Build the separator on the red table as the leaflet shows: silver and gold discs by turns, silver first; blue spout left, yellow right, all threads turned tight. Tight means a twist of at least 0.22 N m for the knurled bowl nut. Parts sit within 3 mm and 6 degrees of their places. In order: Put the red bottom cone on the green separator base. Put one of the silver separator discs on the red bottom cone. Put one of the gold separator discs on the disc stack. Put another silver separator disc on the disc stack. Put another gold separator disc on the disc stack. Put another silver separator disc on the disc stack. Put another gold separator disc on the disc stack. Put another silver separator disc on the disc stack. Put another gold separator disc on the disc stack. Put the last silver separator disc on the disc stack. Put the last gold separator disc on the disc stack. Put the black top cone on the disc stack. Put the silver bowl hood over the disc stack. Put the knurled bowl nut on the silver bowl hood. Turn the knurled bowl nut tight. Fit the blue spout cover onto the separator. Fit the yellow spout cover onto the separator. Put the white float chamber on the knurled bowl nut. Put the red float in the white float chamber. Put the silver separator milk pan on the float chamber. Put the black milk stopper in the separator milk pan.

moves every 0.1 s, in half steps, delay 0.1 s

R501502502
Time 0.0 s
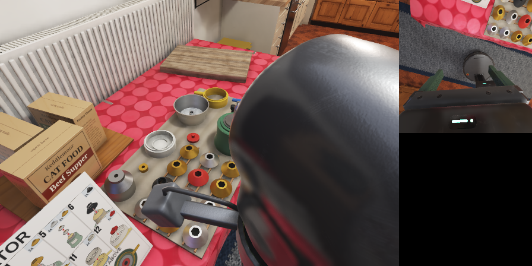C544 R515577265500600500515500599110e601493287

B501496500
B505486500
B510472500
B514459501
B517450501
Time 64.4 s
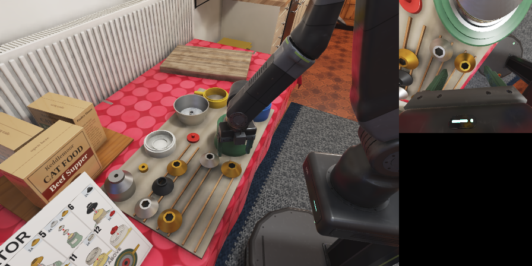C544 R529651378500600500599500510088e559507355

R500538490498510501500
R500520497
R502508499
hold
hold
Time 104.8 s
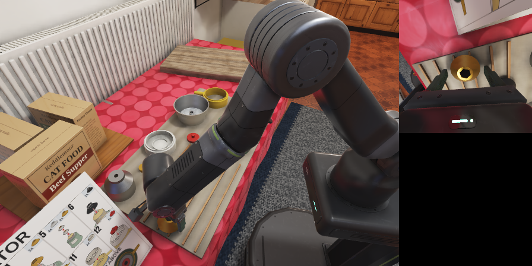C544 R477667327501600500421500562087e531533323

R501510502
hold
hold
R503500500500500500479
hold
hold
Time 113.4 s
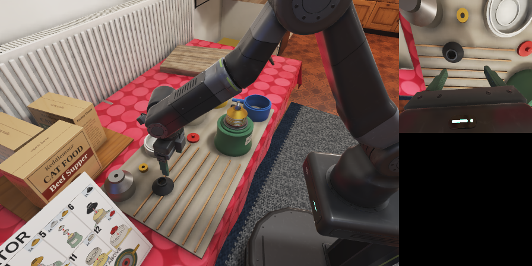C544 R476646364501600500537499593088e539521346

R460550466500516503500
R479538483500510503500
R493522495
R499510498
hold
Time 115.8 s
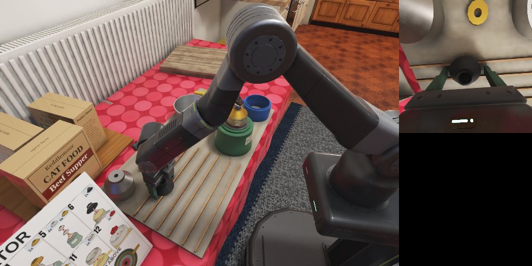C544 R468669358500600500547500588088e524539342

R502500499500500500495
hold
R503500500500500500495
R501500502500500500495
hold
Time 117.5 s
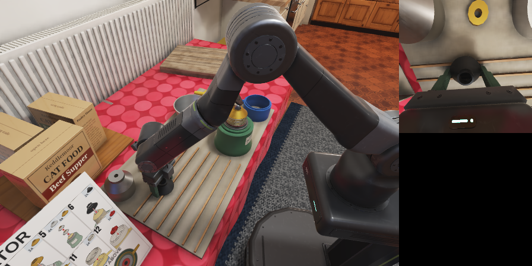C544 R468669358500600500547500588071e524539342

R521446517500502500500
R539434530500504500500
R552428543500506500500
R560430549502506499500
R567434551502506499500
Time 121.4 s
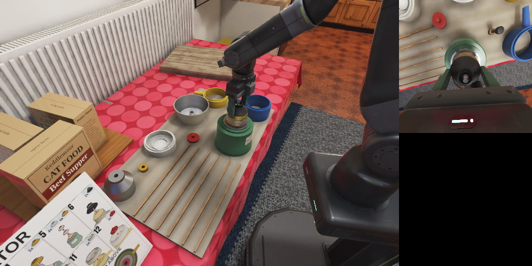C544 R534628412500600500565500576071e576501366

hold
hold
hold
R502502499500500500516
hold
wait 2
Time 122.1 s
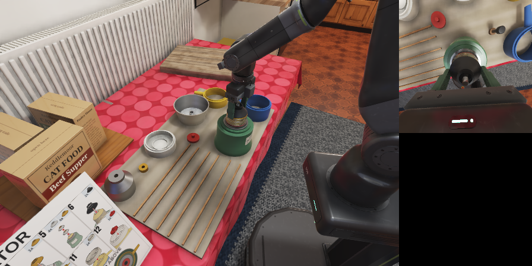C544 R534629412500600500565500576073e574501367

hold
hold
R500492497
R500474497
R492452493
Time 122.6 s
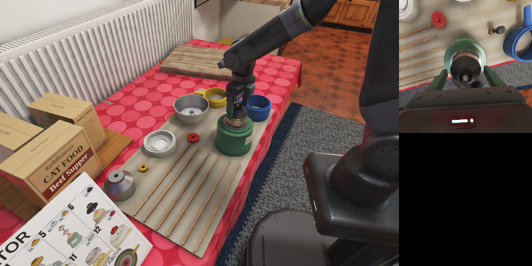C544 R534628412500600500565500576088e575501367

R476430483
R453428471
R428446458
R412470451
R406488447500498500500
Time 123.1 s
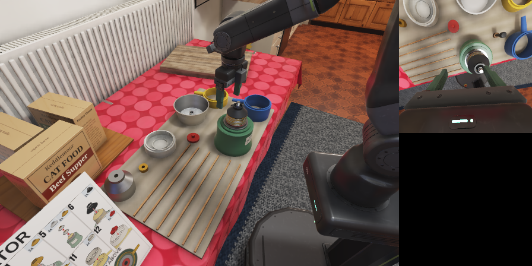C544 R521612405500600501565500576088e580498360

R405500446
R405508446498498501500
R406514447
R409520447
R408524446498498501495
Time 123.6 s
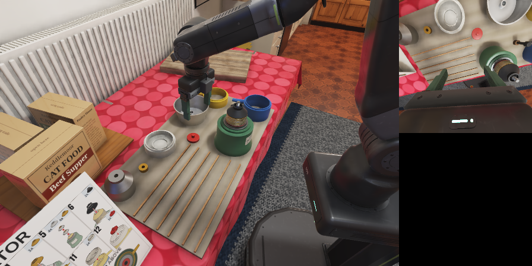C544 R495613390500600500564499577088e566503356

R406526447
R409528447500498500495
R410532449
R412536451500500503495
R412538451500500503500
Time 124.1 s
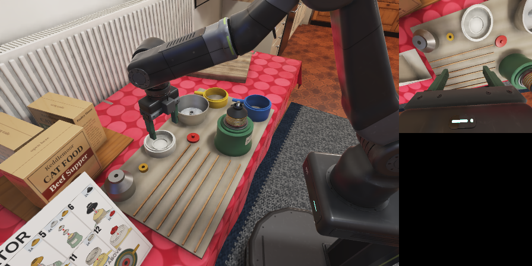C544 R470620376501600500563499578083e547515351

R412538451500498503495
R413542449498498501495
R414546451
R416550452501500502495
R423550459501498502500
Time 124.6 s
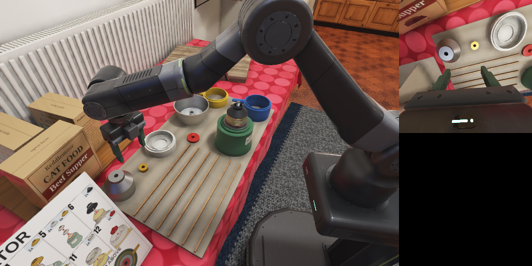C544 R446632362501600500562500578068e529533345

R436550465
R454544475
R477534485
R493520495
R500508500500500503497
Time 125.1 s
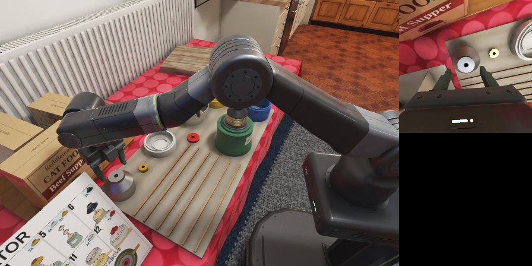C544 R433643355501600500561499579068e518551340

R501502502
hold
R501500502500500500497
R503500500500500500497
hold
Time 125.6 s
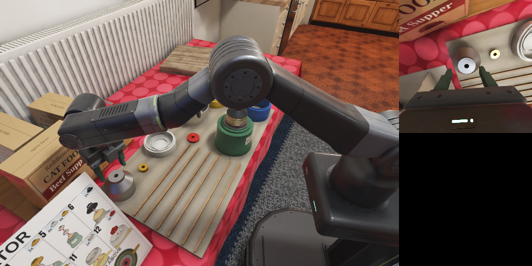C544 R432643355500600500561500579065e518551340

R503500500
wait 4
R503500503
hold
hold
hold
R503514500
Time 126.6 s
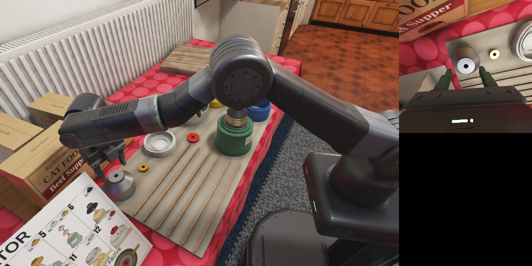C544 R433643355500600500561500579065e518551340

R503528503
R503536503
R503536503
R503528500
R503518500
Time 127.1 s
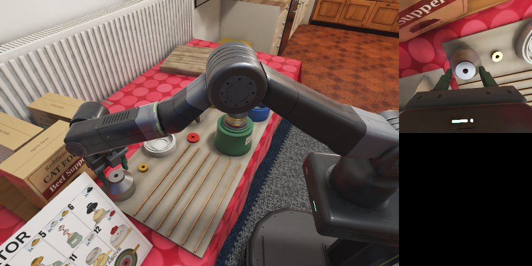C544 R433651356500600500561500579065e516554341

hold
hold
R503500500500500500460
R503502500500500500460
R501502502500500500460
R500500500500500500460
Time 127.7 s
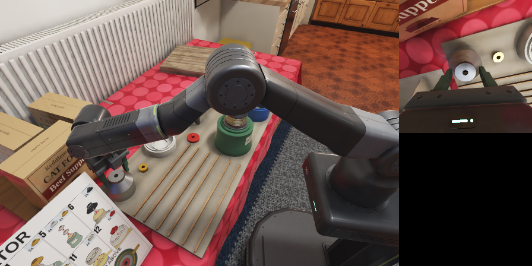C544 R433652356500600500561500579057e516555341

R501500502500500500490
R503500500500500500490
R503500500500500500490
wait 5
R503484500
R508466504
R527450514
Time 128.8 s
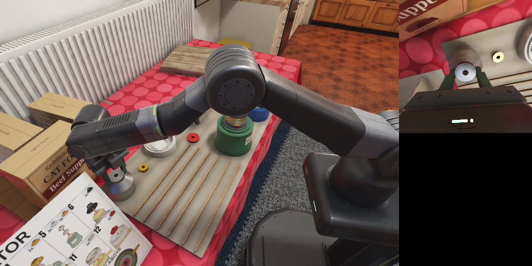C544 R433651356500600500561500579048e516555341

R550442527
R568438537
R581438543
R585442545
R586446546
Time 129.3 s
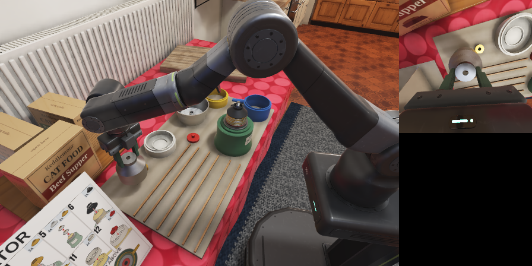C544 R446636363500600500561500579048e527535345

R586448546
R589448547
R589450547
R589452547
R587452548
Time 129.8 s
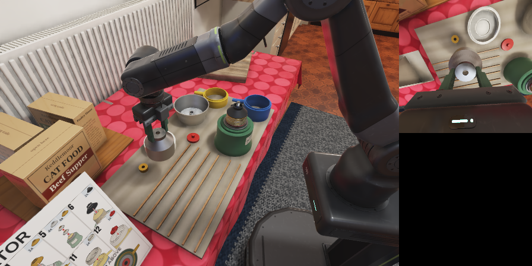C544 R470622376500600500561500579048e545516351

R590454548
R590454548
R590456548
R590456548
R590458548
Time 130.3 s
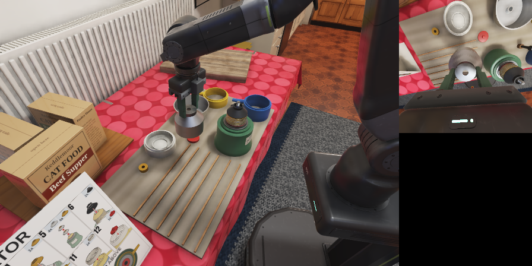C544 R494609389500600500561500579048e565503355

R590460548
R590462548
R593464549
R593468549
R585478545
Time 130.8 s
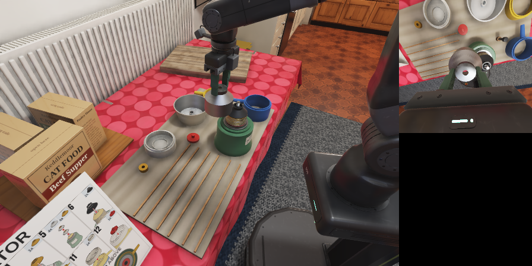C544 R518599403500600500561500579048e584496356

R571488538
R546502525
R523512512
R508510504
R503504500
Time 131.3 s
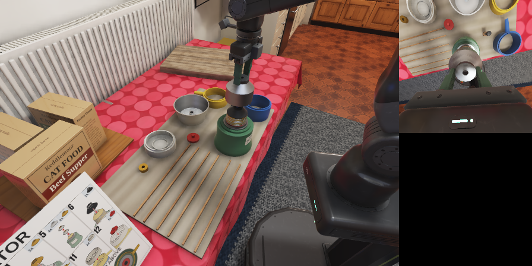C544 R534597412500600500561500579048e592494356

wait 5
R500502497
hold
hold
hold
R502512499
R502530499
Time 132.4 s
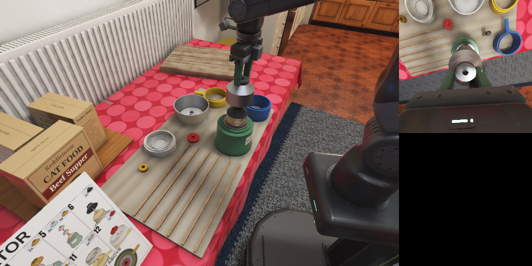C544 R534597412500600500561500579048e592494356

R502550499
R502562499
R502564499
R500560500
R502550499
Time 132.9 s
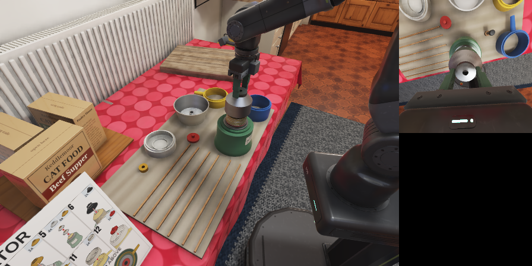C544 R534610412500600500561500579048e586496360

R500538497
R502528496
R503524497
R502518499
R500512500
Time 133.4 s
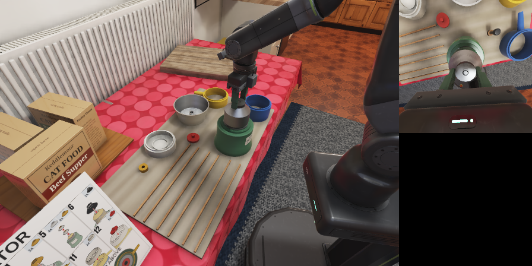C544 R534621411500600500561500579048e580498364

R502508499
hold
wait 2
R502502499500500500518
hold
hold
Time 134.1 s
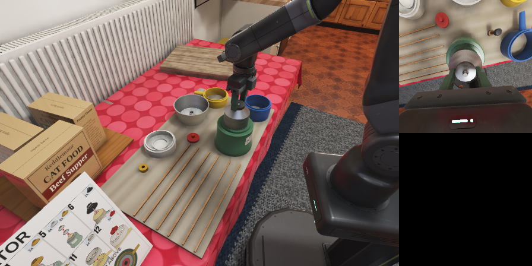C544 R534622412500600500561500579048e579499364

hold
hold
hold
R500492497
R497474497
R481464489
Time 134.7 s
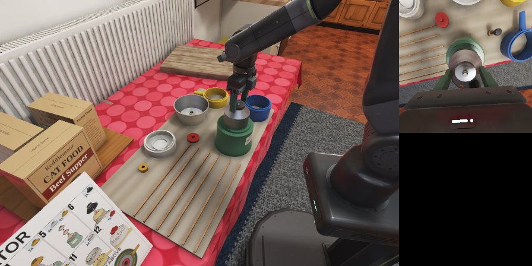C544 R534622412500600500561500579066e579499364

R452464479
R427480469
R407500461
R399518461
R398530459
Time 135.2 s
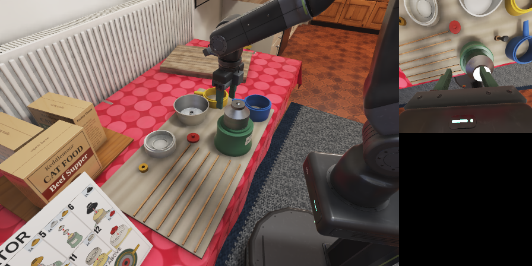C544 R519615406500600500561500579066e575500361

R401538459
R403540460
R405544461498500501486
R405548461
R406550463
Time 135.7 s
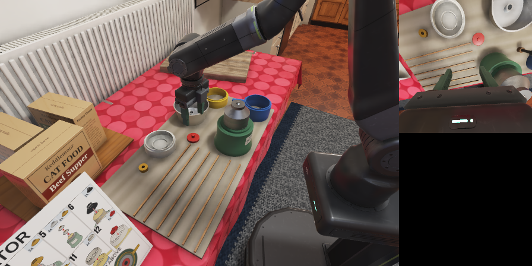C544 R492625395501600500561500579066e555510359

R409552463
R409556463
R410560465
R413564465
R417568467
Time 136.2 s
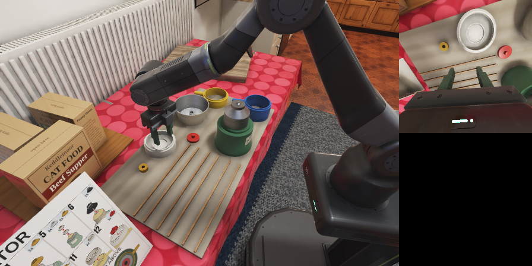C544 R466639385501600500561500579052e535527356

R425568470
R440568476
R459558484
R479544493
R494524499
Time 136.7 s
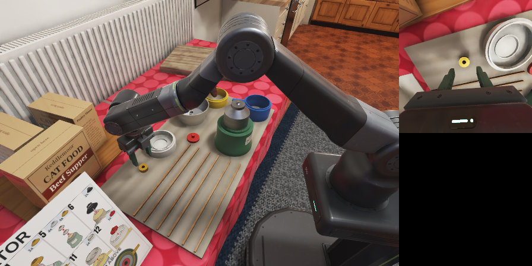C544 R448657377501600500561500579052e520547353

R500510500
R503504500501500502500
R503502500
hold
hold
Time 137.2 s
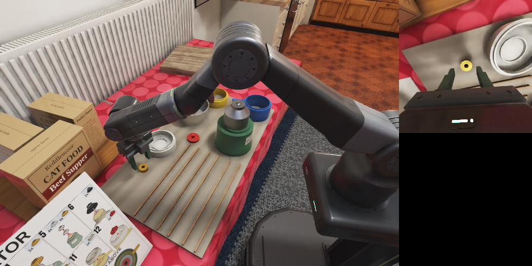C544 R447660377500600500561500579052e519549353

hold
R501500502
hold
R503500500
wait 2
R503514500
R503530503
R503540503
R503538500
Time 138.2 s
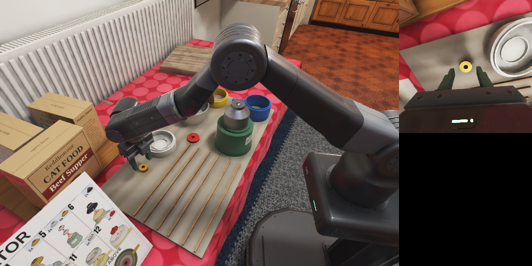C544 R447663377500600500561500579052e518551353

R502530499
R502518499
hold
R503502500
R501502502500500500460
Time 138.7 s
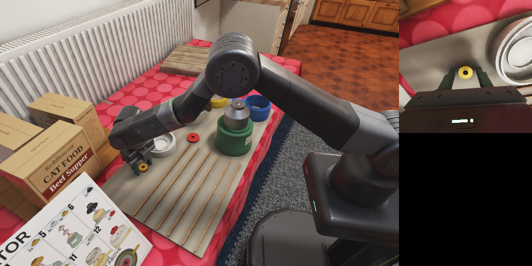C544 R447669377500600500561500579052e517555353

R500502500500500500460
R502500499500500500460
hold
R503500500500500500464
hold
